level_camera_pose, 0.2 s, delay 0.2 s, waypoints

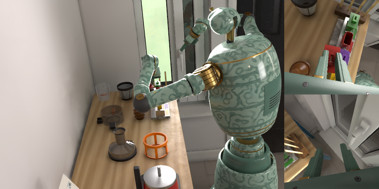R 192 797 2158, -54 78 31, 50 0 87, 37. L -44 847 1781, -8 83 56, 99 0 13, 15. Base. Camera 1040, -5 46 89, 99 10 0
R548699789446578531550500587037 L489712695492583556599500513015 B500500500

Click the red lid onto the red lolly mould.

R548699789447579531550499587037 L505719708500583556600500500009
